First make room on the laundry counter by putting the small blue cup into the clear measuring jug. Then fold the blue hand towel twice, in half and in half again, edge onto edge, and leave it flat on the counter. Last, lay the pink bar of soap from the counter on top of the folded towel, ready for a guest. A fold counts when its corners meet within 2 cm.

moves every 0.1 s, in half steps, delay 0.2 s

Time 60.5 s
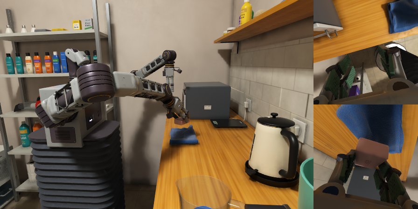C512 R533575511549570552427500569053e450512398 L522543584500600500491500400066e450527642

R499532498e503542503 Le501504486
R496532498e503544503 Le501506486
R496528498e503540500 Le500504487
R497526497e504534502 Le500502487
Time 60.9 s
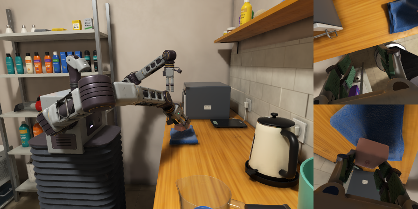C512 R533583511549570552427500569053e450520398 L522543584500600500491500400066e450530640

R499522498e503528503 L496498498e499502490
R497520500e503524503 Le499502490
R497514500e504520502
R497508497e504514502
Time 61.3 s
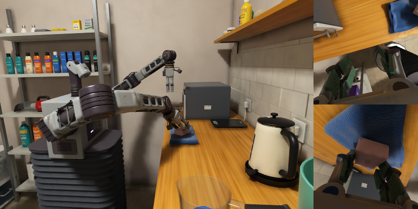C512 R533590511549570552427500569053e450527398 L522543584500600500491500400066e449531639

R497502497e503508500
hold
hold
R496504498
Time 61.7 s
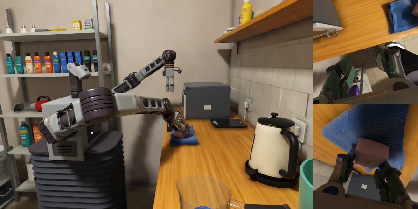C512 R533592511549570552427500569053e450530398 L522543584500600500491500400066e449531638

R496510498
R499510498
R499508498
hold
hold
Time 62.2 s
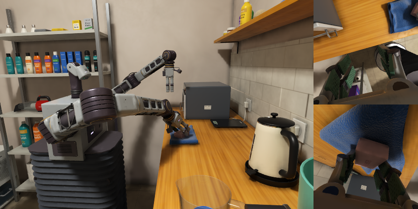C512 R533594511549570552427500569053e451530398 L522543584500600500491500400066e449531638

R499500498
hold
R497500500500500500523
hold
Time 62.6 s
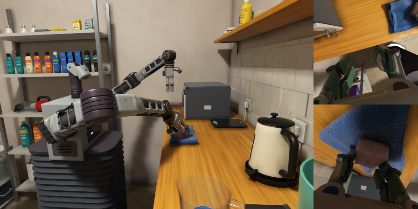C512 R533594511549570552427500569053e451531398 L522543584500600500491500400066e449531638

hold
hold
R497496497
hold
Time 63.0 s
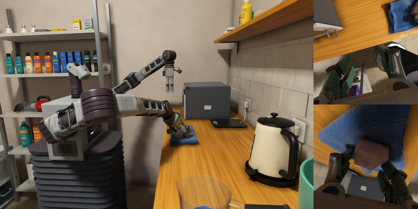C512 R533595511549570552427500569076e451531398 L522543584500600500491500400066e449531638

R497494497
R491484492
R485470486
R480456480e482498479
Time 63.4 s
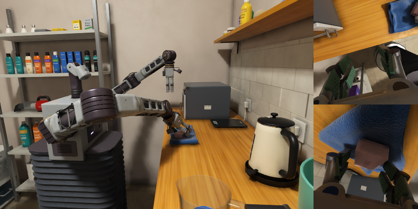C512 R533594511549570552427500569077e451530398 L522543584500600500491500400066e449531638

R476446476e476498476 L497496497
R474444470500502503500e472494474
R473442462500504506500
R470440452499506511500
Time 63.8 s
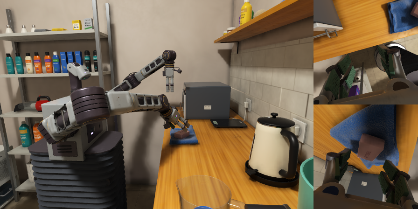C512 R529585506550570552427500569077e446529393 L522543584500600500491500400066e449531638

R468442441496510517500
R469444437496512520500
R472450440497512518500e472500477
R477460451497510515500
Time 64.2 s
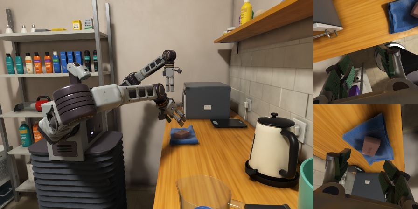C512 R523572495546575548432495573077e437526387 L522543584500600500491500400066e449531638

R484472466498508513500
R493484482
hold
R497498500
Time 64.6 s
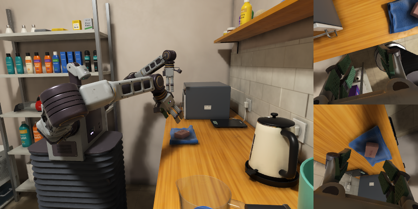C512 R519565486541580544438490578077e432525383 L522543584500600500491500400066e449531638

hold
hold
hold
hold
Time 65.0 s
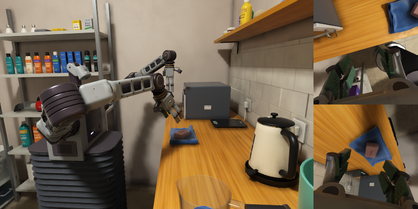C512 R519565486541580543438490578077e431525382 L522543584500600500491500400066e449531638

hold
hold
hold
hold
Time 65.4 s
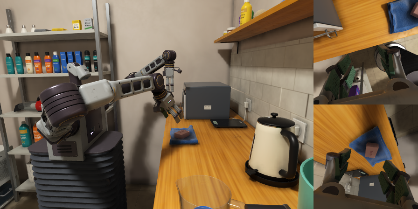C512 R519565486541580543438490578077e431525382 L522543584500600500491500400066e449531638

done
